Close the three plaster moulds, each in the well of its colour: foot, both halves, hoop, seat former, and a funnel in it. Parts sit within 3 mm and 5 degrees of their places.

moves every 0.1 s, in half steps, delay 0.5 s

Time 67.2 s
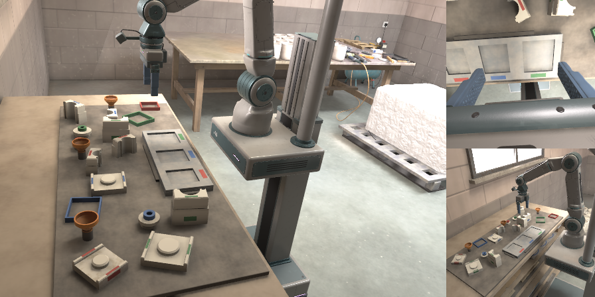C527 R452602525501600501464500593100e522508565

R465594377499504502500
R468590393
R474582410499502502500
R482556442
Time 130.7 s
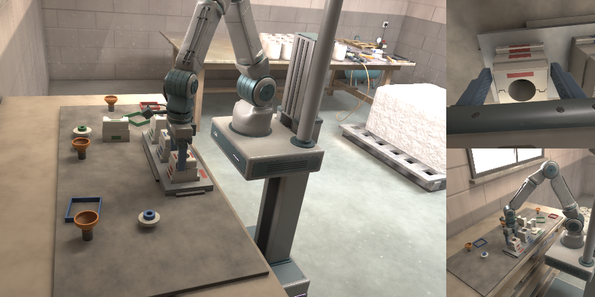C527 R481635487500600500466500594080e506517546

R460448540500530500500
R437472563500548500500
R418490580500562500500
R408500593500572500500
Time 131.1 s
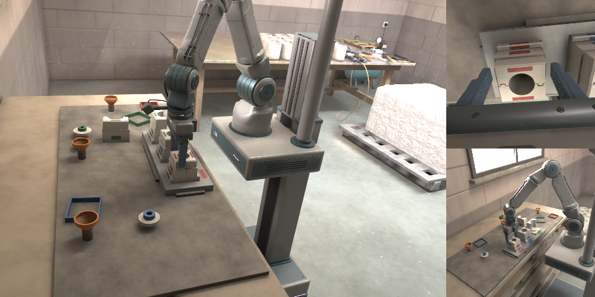C527 R482631487500600501466500594080e508515548

R407500595500576500500
R407500595500576500500e477502525
R407500595500574500500
R406502596500574500500
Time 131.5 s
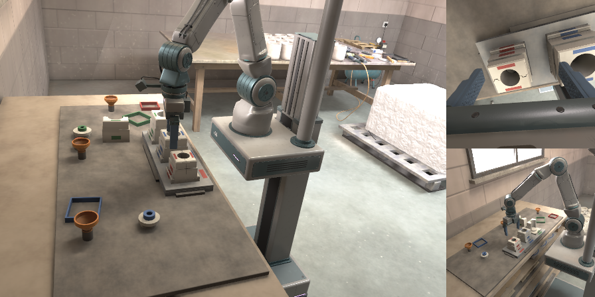C527 R472619496500600500491500600102e513511556

R406502596502574501500
R407502595502574501500
R408506593500572500500
R418524583500566500500
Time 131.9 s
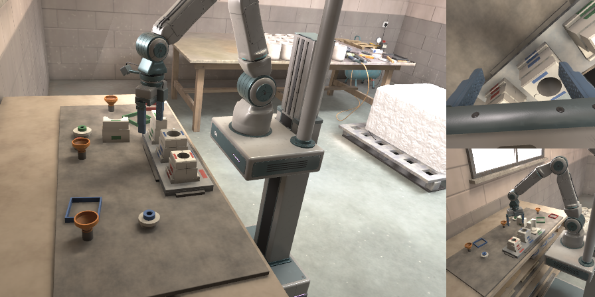C527 R456619512501600500536500593102e511511560

R432540569502554501500
R455542544502536501500
R476530524502518501500
R493514509
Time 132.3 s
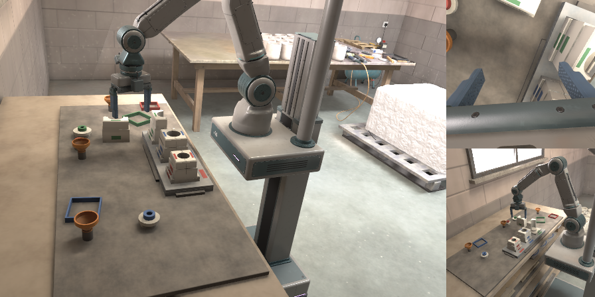C527 R437620531501600500578500563102e504514563

R499504502499502502500
hold
R500500500500500500500
R500500500
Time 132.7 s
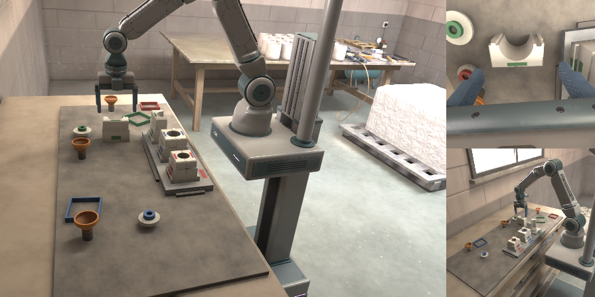C527 R423627546501600500596499528102e493519564

hold
R500506500
R500516500
R500532500
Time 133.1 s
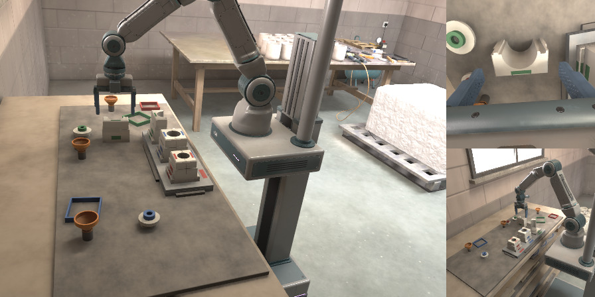C527 R422628546500600499597500526102e492519564

R501546498
R501544498
R500530500
R502514501
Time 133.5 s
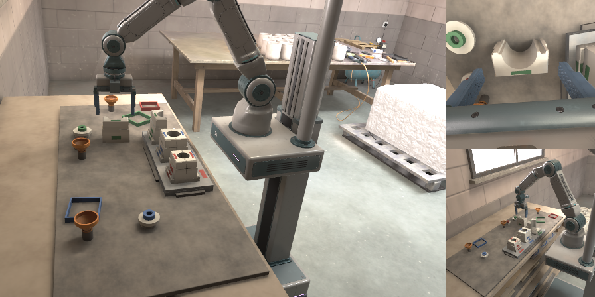C527 R422628546500600500597500526102e492519564

R502504501
hold
hold
R498498499500500500470
